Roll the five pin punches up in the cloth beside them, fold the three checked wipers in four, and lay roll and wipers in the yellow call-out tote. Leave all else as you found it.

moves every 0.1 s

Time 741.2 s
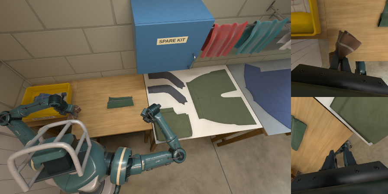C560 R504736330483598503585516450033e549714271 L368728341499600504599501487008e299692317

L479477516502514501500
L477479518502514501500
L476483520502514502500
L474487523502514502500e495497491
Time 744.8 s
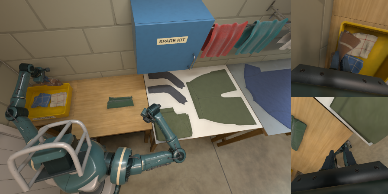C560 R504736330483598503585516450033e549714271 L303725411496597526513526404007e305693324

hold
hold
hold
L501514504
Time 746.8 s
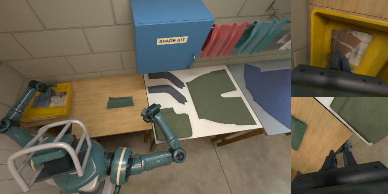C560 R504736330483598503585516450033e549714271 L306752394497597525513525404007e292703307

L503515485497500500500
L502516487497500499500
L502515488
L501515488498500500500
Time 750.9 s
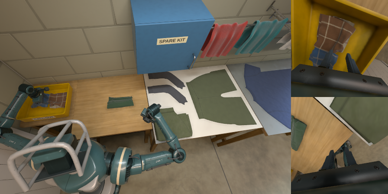C560 R504736330483598503585516450033e549714271 L301746375498599511525511404042e287702295

L500501503499481498494
L501501504499481498500
L502501504499481498495e502497506
L501501504499482498500
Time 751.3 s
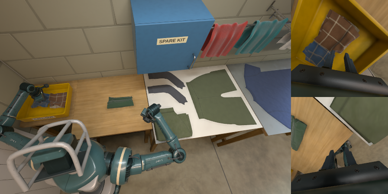C560 R504735330483598504585516450033e549713270 L301746376499600509555508417031e288702298

L501502505499482498494
L502503506499482498500
L502502506499482499495
L502501506498481499500
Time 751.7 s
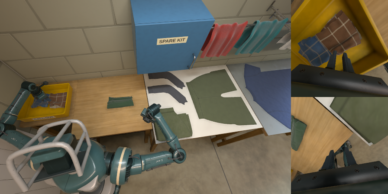C560 R504736330483598503585516450033e549713270 L302747379499600507576505435020e289702301

L502502506498481499494
L502502506499482499500
L501502506499482499496
Re501500500 L501502506499482499500e503497507
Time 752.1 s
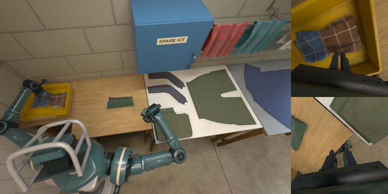C560 R504736330483598503585516450033e549713270 L303748381499600504590503456009e291703305

L502502506499481499500
L501500505499481499500
L501501504499482499491
L501501504499482500500
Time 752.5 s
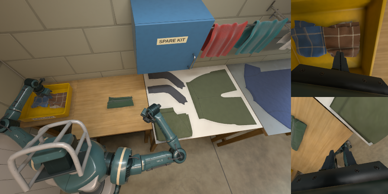C560 R504735330483598503585516450033e549713270 L303748383500600503598501483000e292702308

L501501503498481500500
L501501502498481499500
L500501501499483500500
L500500501500490500500
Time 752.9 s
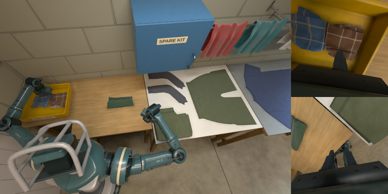C560 R504736330483598503585516450033e549713270 L304749384500600500599500513000e293702310

L500500501500497500500
L500500500
hold
L500502499
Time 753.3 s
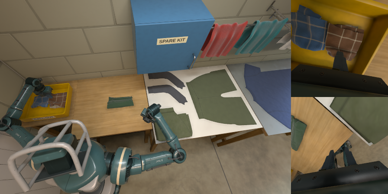C560 R504736330483598503585516450033e549713270 L304749385500600500599500514000e293702310

L502514496
L504526492
L504526490
L502519491
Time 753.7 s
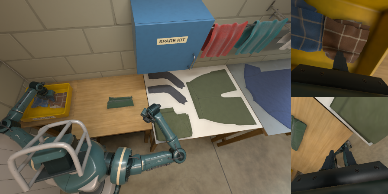C560 R504736330483598503585516450033e549713270 L305758381500600500599500513000e292704307

L501515492
L501514492
L501511494
L501509496
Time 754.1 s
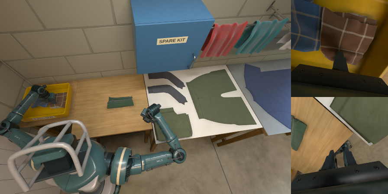C560 R504735330483598503585516450033e549713270 L305764378500600500599500513000e290705304

L501508496
L500508496
L500508496
L501508497500500500511
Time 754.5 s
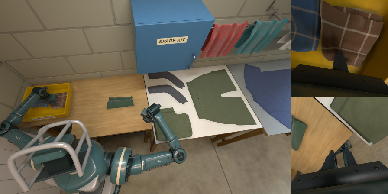C560 R504736330483598503585516450033e549713270 L306767377500600500599500513000e290706303

L501505498
L500502499
hold
L499500500500500500512
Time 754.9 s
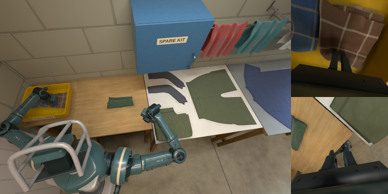C560 R504736330483598503585516450033e549713270 L306768376500600500599500513015e290706302

hold
L500500499
hold
L500501500500500500512
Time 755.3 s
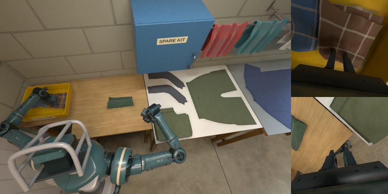C560 R504736330483598503585516450033e549713270 L306768376500600500599500513023e290706302

L499501500
hold
hold
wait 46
L500500500500500500511
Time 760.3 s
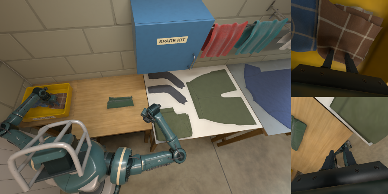C560 R504736330483598503585516450033e549713270 L305768376500600500599500513035e290706302

hold
L500501499
hold
L500501500500500500512
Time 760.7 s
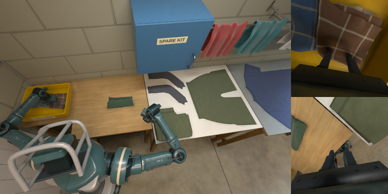C560 R504736330483598503585516450033e549713270 L306768376500600501599500513045e289706302

L500500500
hold
hold
L499501500500500500511
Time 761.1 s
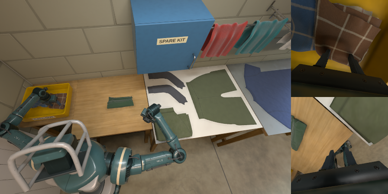C560 R504736330483598503585516450033e549713270 L306768376500600501599500513062e289706302

hold
L499501499
hold
L500500500500500500512
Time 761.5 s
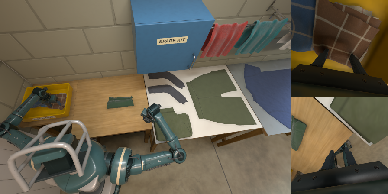C560 R504736330483598503585516450033e549713270 L305768376500600501599500513073e289706302

L500500500
hold
hold
L500499500
L500493499
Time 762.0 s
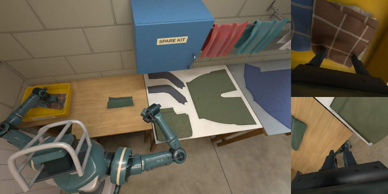C560 R504736330483598503585516450033e549713270 L305768376500600500599500513080e289706302

L498486500500500500490
L492481501
L486479501500500500490
L482479501500499500491
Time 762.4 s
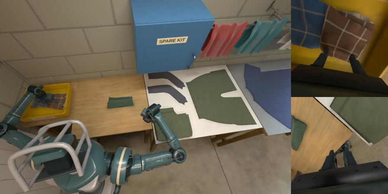C560 R504736330483598503585516450033e549713270 L301760376500600500599500513062e289705301

L481479502500500500484
L482479502
L483481501499500500500
L490488501
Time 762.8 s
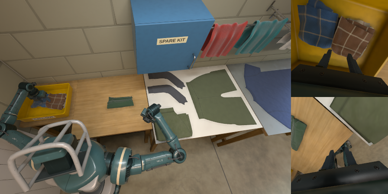C560 R504735330483598503585516450033e549713270 L293751376500600500599500514050e289703301

L497497500500500500500
hold
hold
L486503501500500500482e499497500
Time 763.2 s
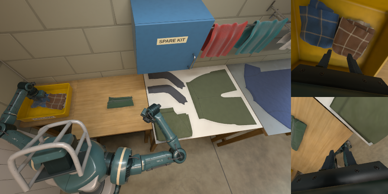C560 R504736330483598503585516450033e549713270 L293751376500600500599500513050e289703301

Re499504501 L473505502500500500464e500497501
L468506501
L470506501500500500470
L474508501
